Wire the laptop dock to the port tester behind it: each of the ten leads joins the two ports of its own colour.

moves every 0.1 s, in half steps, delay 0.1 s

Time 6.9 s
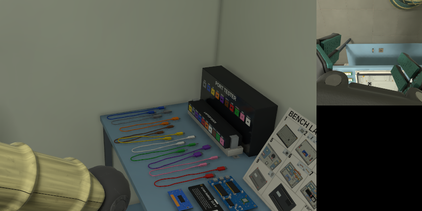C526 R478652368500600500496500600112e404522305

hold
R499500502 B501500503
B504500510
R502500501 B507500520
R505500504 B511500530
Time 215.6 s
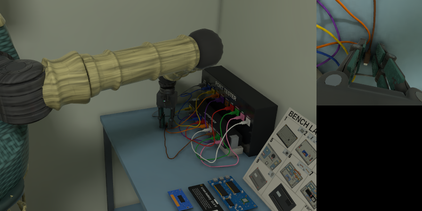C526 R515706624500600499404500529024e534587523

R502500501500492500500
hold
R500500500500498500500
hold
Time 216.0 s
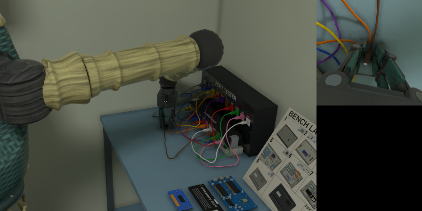C526 R515706624500600499403500525024e534588523

hold
R500500500500500500476
hold
hold
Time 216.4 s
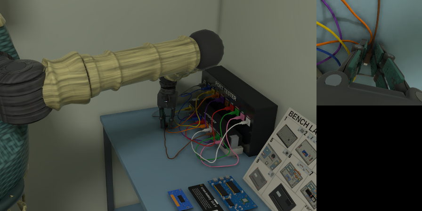C526 R515706624499600499403500524012e534588523

hold
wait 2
R497498500
R497486498
R495470494
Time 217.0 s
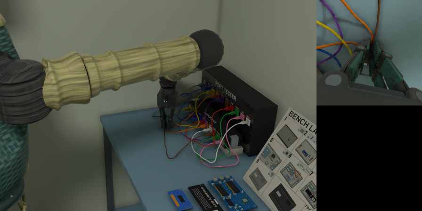C526 R515706624499600499403500524012e534587523

R489444489
R487420485
R496394489500504500500
R512384491500510500500
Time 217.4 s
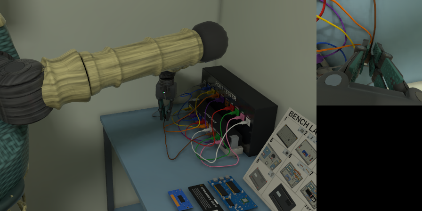C526 R513692621500600500403500525012e536580519

R539392489499522502500
R562414482497536500500
R582446475497548500500
R593470473500554500500
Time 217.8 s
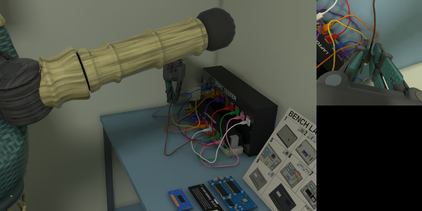C526 R523671618500600500410500544012e538569510

R599486473500558500500
R597490471498558499500
R596492470498558499500
R597494471500558497500
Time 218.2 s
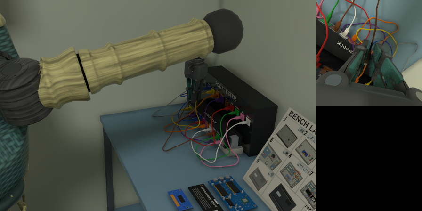C526 R544668612499600499437500578012e541568501

R590504481501548498500
R580516491500536500500
R556524500498520499500
R532522504
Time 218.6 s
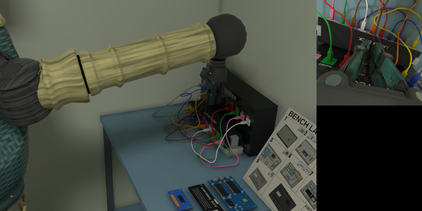C526 R563670608499600499466500594012e543570498

R512510504501502498500
R502502501
hold
hold
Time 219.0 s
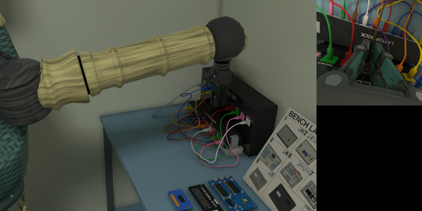C526 R566673608499600500467500595012e543572499

hold
hold
R497498500
R496498502
hold
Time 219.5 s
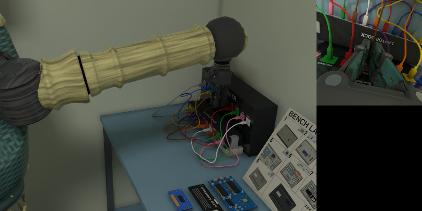C526 R566673608499600500467500594012e543572499

hold
hold
R504496501
R512496504
R515498507
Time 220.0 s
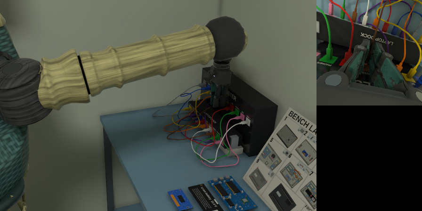C526 R566672609499600500467500594012e543572499

R515500507
R515500507
R520500507
R521500509
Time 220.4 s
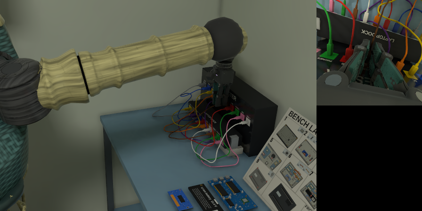C526 R568672609498600499467500594012e542573501

hold
R512500504
R506500502
R502500501
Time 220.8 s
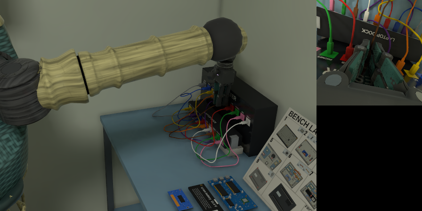C526 R569672610498600499467501594012e542574502

R500500500
hold
R500500500
hold
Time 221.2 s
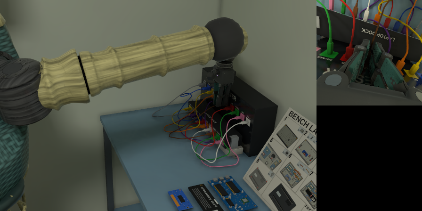C526 R569672610499600500467500594012e542573501

hold
R500500500500500500510
hold
hold
hold
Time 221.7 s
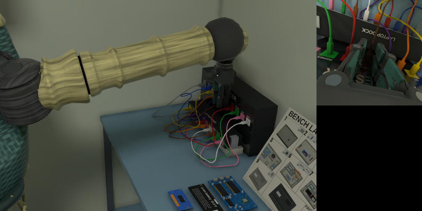C526 R569673609499600500467500594022e542573501

R497492500
R497482500
R497466500
R497450500
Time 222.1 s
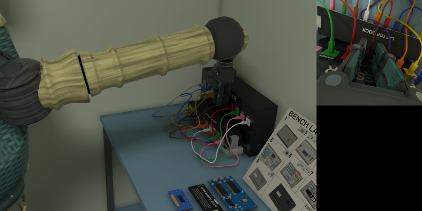C526 R569670609499600500467500594022e542572500

R497448500
R499460502
R499478502
hold
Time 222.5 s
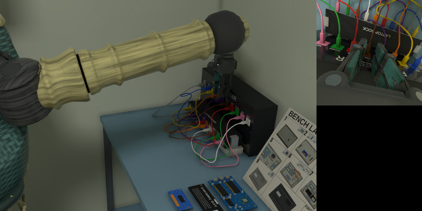C526 R568661610499600500467500594022e542568499

hold
hold
hold
R497484500500500500540
R494466498500500500540
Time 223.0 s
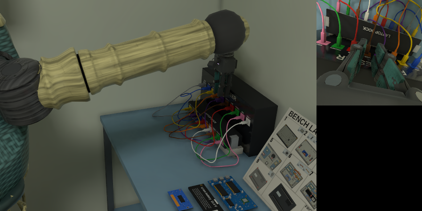C526 R569660610499600500467500594022e542568498

R479442489501500496540
R459426478502500494540
R428424465503500490540
R407434454503500487536
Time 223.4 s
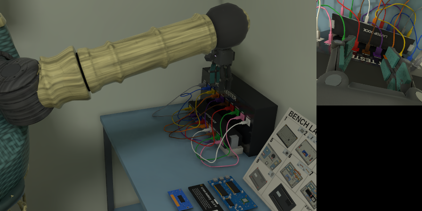C526 R564649608501600501467500594076e542561493

R398440449505500486500
R398442449505500486500
R398442449503500487500
R396442448503500487500
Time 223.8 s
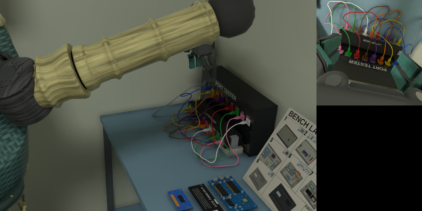C526 R544636598513599505467500594112e542549479

R398444449503500487500
R396442448503500487500
R396442448504500488500
R399444451505500486500
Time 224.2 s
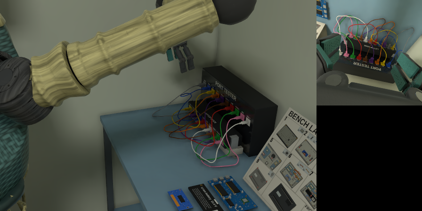C526 R521623587523597508467500594112e539538470

R407448454503500487500
R416454458501500488500
R439468471500500493500
R463480482500500497500
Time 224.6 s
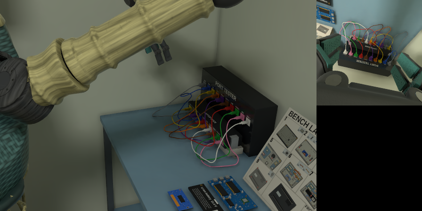C526 R501612577533594512467500594112e534528466

R485490493e497498500
R496498499
hold
hold
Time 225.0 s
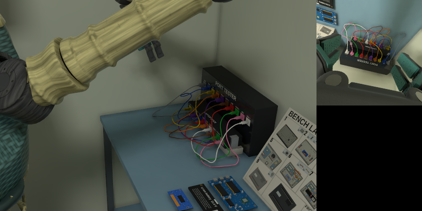C526 R497609574535593512467500594112e532526465

hold
hold
hold
hold
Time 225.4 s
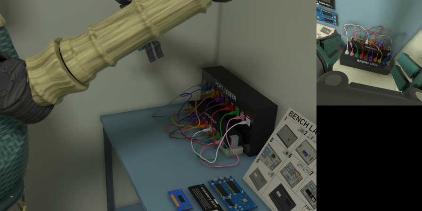C526 R497609574534593512467500594112e532526465

hold
hold
hold
hold
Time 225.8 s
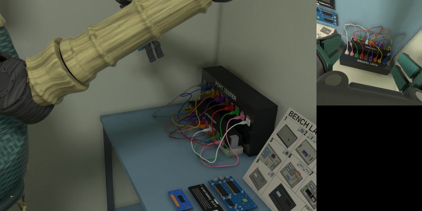C526 R497609574534593512467500594112e532526465

hold
hold
hold
hold
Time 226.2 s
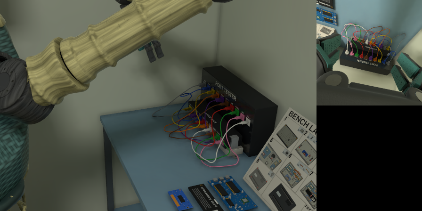C526 R497609574534593512467500594112e532526465

done
